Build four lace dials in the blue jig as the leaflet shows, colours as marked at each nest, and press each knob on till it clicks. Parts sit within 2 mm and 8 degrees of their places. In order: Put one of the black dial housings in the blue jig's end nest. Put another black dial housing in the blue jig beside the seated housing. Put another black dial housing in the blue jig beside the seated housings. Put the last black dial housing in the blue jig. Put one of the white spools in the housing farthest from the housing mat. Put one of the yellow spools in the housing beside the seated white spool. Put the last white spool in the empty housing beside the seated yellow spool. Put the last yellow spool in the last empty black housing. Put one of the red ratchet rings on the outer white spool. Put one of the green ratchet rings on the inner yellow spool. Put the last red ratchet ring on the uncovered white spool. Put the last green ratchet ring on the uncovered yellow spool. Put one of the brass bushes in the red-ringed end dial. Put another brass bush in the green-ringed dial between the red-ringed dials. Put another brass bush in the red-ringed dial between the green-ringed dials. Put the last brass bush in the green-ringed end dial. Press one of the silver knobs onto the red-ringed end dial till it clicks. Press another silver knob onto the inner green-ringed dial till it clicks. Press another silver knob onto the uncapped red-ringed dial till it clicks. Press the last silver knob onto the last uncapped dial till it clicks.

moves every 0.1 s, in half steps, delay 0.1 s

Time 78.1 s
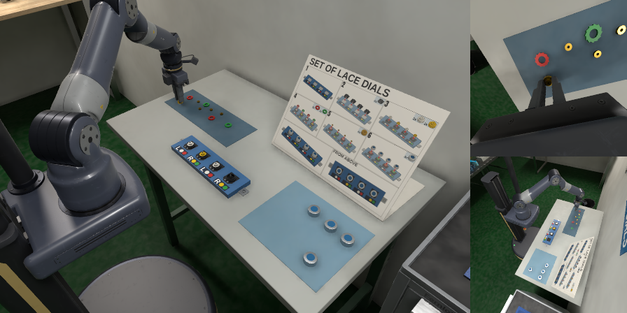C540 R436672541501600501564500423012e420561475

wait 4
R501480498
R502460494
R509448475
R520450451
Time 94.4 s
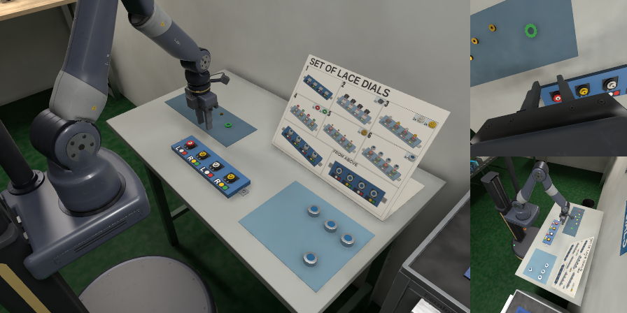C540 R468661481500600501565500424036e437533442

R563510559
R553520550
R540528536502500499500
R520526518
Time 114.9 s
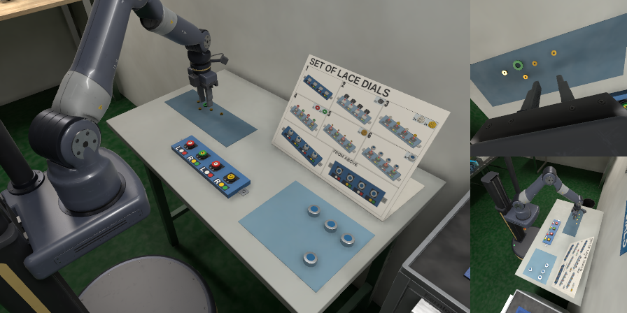C540 R465661516501600500564499424035e435545458

R488518582
R490528558
R496528530
R499522512
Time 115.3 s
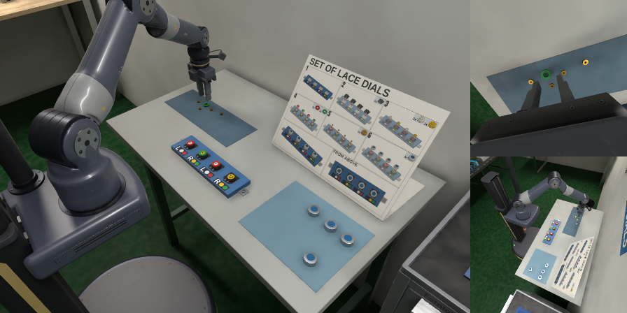C540 R463666532501600500564500423035e434557468

R499512502
hold
hold
hold
hold
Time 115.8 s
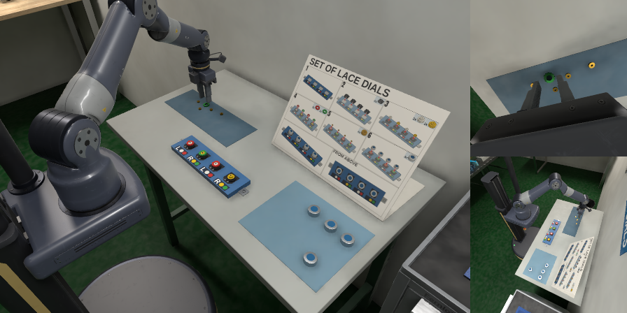C540 R463668533501600501564500424035e434560470

hold
R499496496
hold
R501496496
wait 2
R499508498
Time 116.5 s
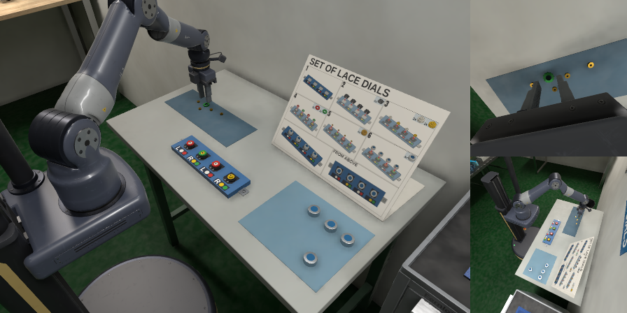C540 R463668533501600501564500424035e434559470

R499520498
R501524498
R501522498
R501514498
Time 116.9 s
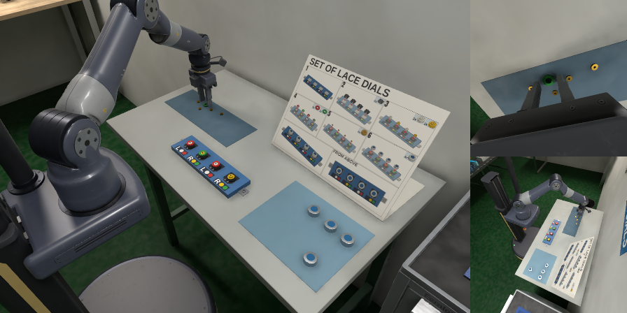C540 R463672533501600501564500424035e434562471

R499508498
hold
hold
R501498496500500500486
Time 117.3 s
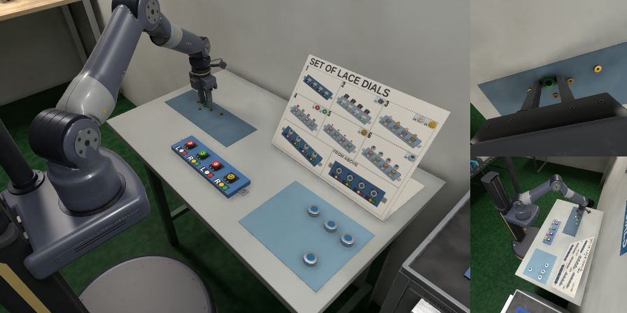C540 R463674533501600501564500424035e435563472

hold
hold
R499498498
hold
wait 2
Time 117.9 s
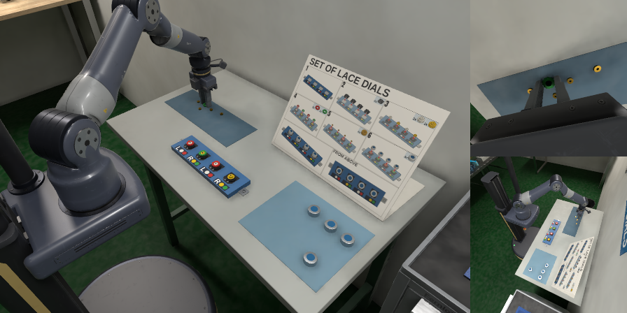C540 R463674533501600501564500424025e435563472

R501480498
R502458494
R504444478
R509442459
R515454431
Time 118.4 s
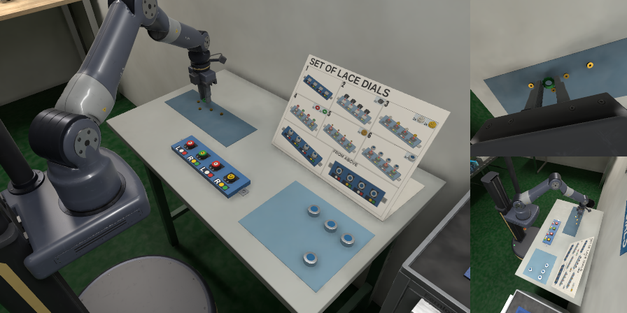C540 R464666530501600501564500424025e434555466

R522470406
R523486394
R523494392
R525498393
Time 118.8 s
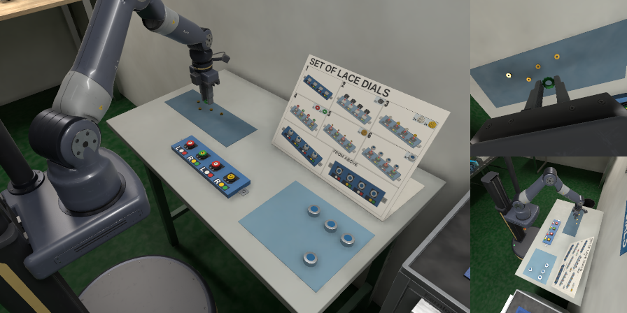C540 R467660513501600501564501424025e435545457

R525498393
R523500394
R524500390
R525498393
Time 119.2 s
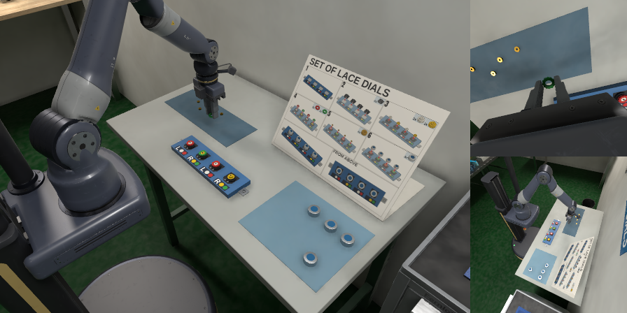C540 R473660487501600501565501424025e440535443

R525498395
R524500390
R524500390
R525500393
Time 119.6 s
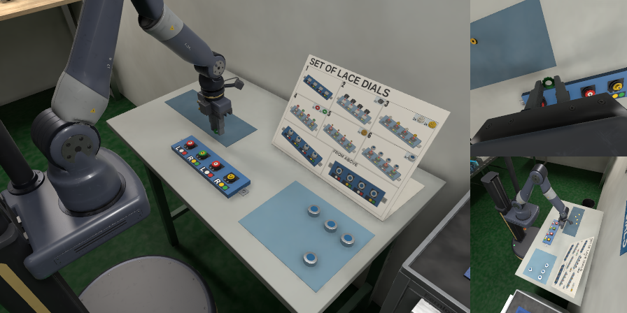C540 R478660464500600501565501424025e443530431

R525498393
R523500392
R524500399
R521504408
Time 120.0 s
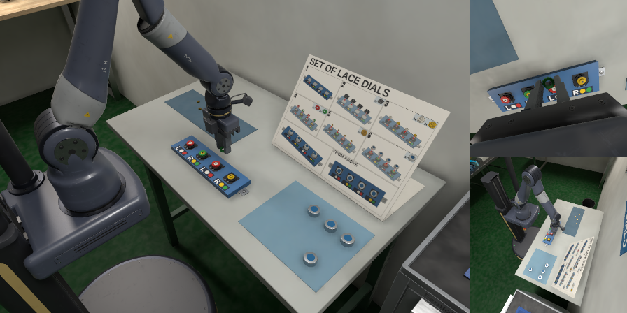C540 R484660441500600501565501424025e446528419

R516506426
R511508451
R507510473500500500500
R503506488
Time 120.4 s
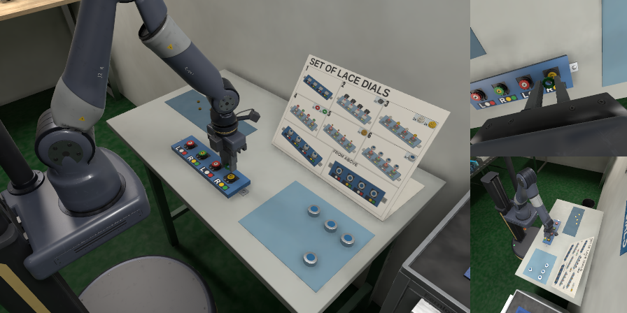C540 R487662427500600501565500424025e449528414

hold
hold
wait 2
R500500500
R499502502
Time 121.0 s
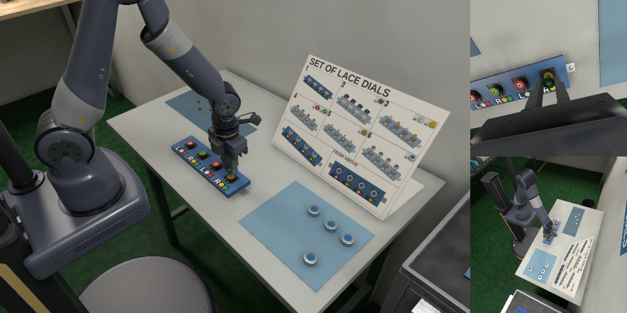C540 R487663426500600501565500424025e450529413

hold
hold
hold
R499508498
R499518498
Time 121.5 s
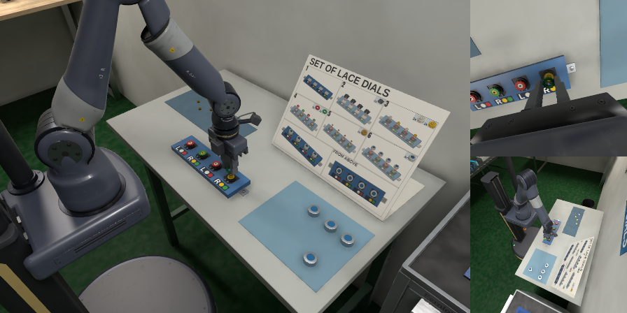C540 R487663426501600501565500424025e450529414

R499522498
R500516500
R500512500
R500508500
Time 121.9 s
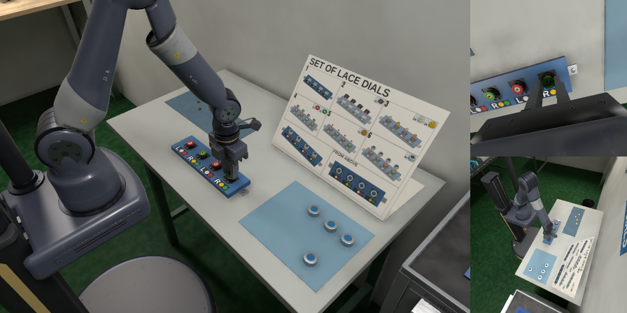C540 R487667426500600501565501424025e453531415

hold
R498502499
R498502499
hold
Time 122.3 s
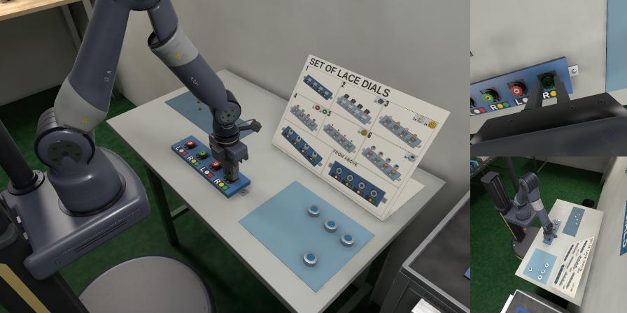C540 R487668426500600501565500424025e454532415

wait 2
R501500498
R501500498500500500510
hold
R498500499
hold
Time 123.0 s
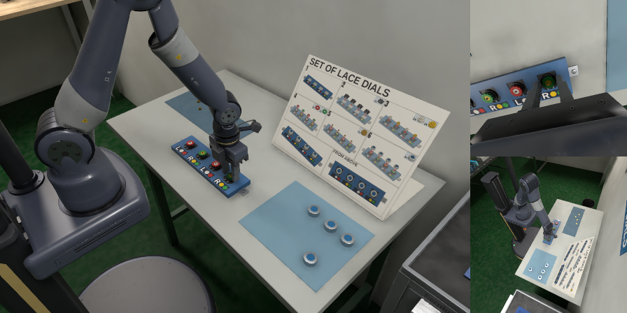C540 R487669426500600501565500424035e454532415

hold
hold
R499480502
R498462508
R495462534
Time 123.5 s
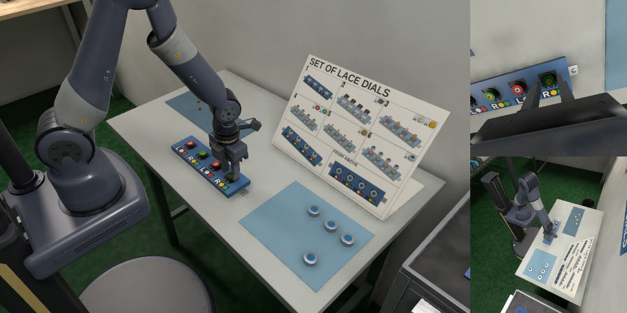C540 R487665427500600501565500424035e451530414

R493472564500500500488
R490484590
R488492603
R488496611
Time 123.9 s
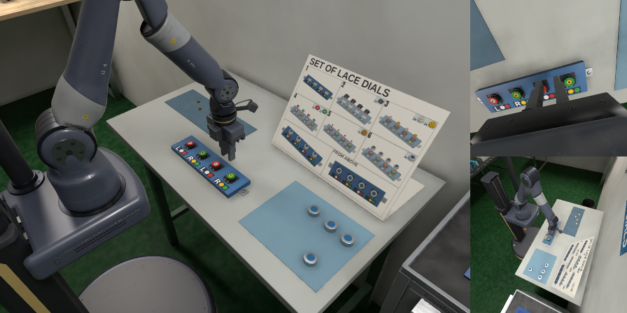C540 R485661442501600501565500424023e447529420

R488498611
R486500610
R489500609
R488498613
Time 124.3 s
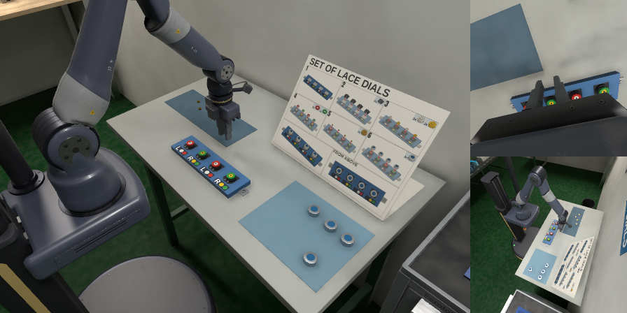C540 R483661469501600500565500424023e444534436

R488498611
R486498610
R487500608
R488504611
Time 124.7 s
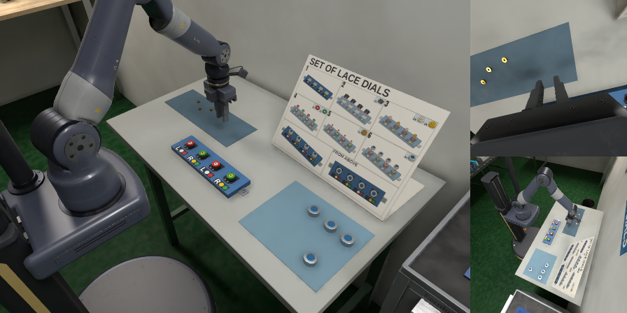C540 R480661494501600501564500424023e442541448

R490508605
R491518587
R493528564
R496528536
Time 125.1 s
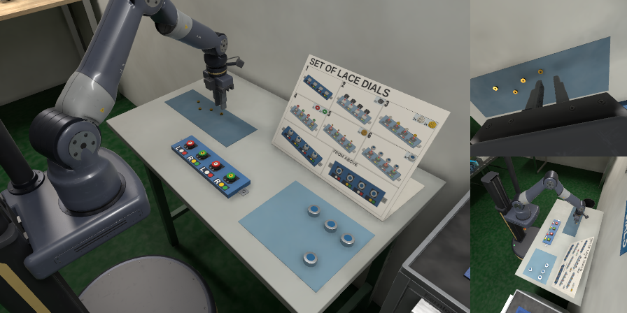C540 R478664512501600501564500423023e442548457

R498522514
R499512502
hold
hold
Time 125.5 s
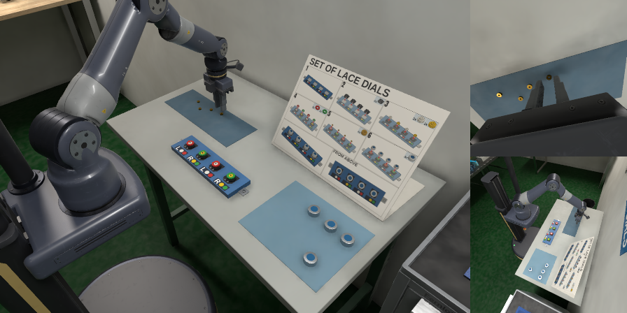C540 R478668516500600501564500424023e443554461

hold
R499498498
hold
R499498496
R499496496
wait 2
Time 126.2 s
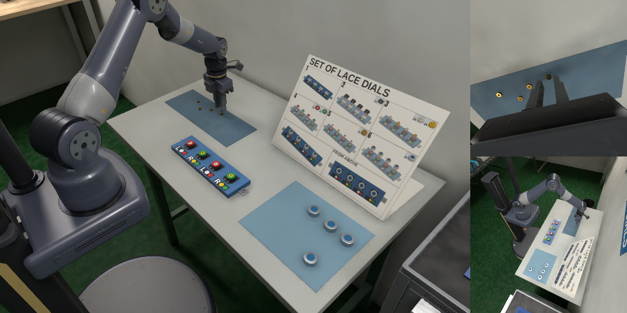C540 R478668515501600501564501424023e442553461

hold
R499510498
R499522498
R499524498
R501520498
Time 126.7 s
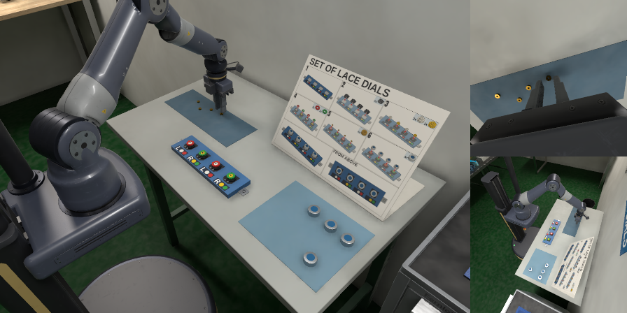C540 R478671515501600501564501424023e443555462

R501514498
R501508498
hold
hold
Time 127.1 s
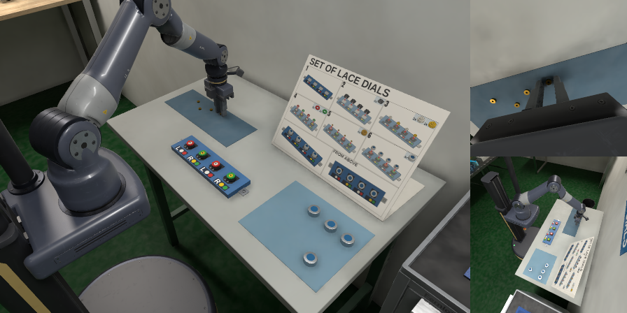C540 R478674515501600501564501424023e444557463

R499498498500500500486
hold
hold
hold
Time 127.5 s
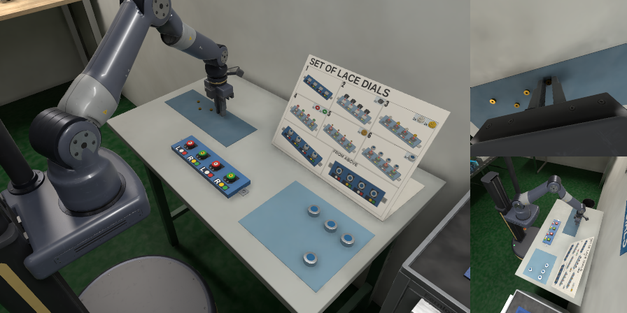C540 R478674515501600501564500424012e444557463

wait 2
R501482498
R499464496
R494448484
R486444469
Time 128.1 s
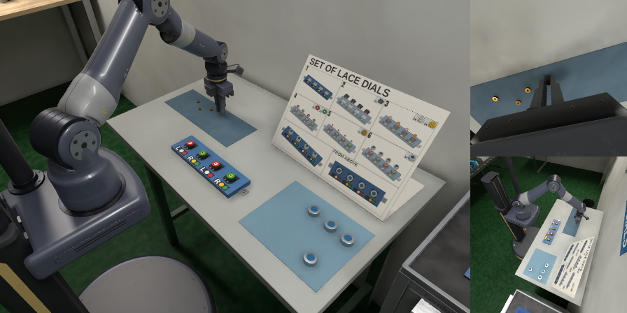C540 R478671515501600501564500424011e443555462

R474452445
R462468425
R457482414
R456492411
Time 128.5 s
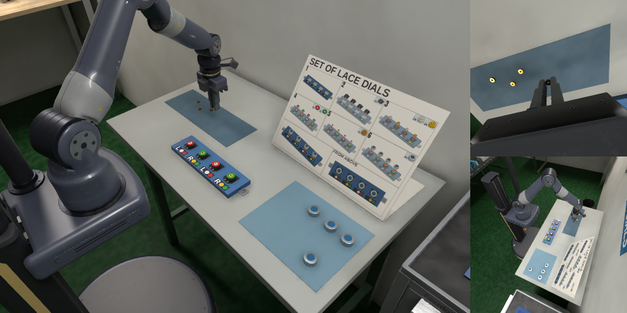C540 R473661505501600501564501424011e438543454

R457498409
R457500409
R456500411
R457502414
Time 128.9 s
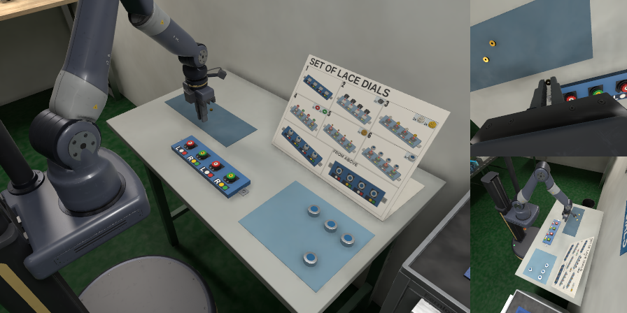C540 R463660485501600502564501424011e434533444

R464506426
R471508438
R480510459
R489512478
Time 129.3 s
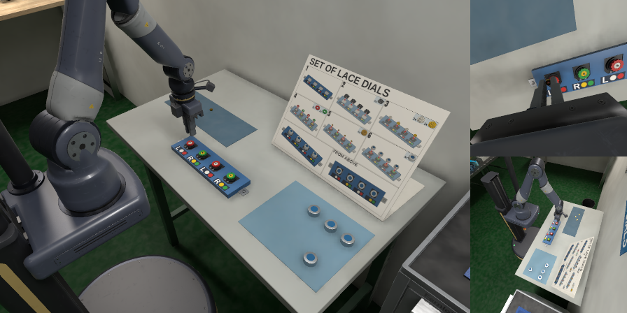C540 R455662469501600501565501424011e431528437

R496508491
hold
hold
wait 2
R500500500
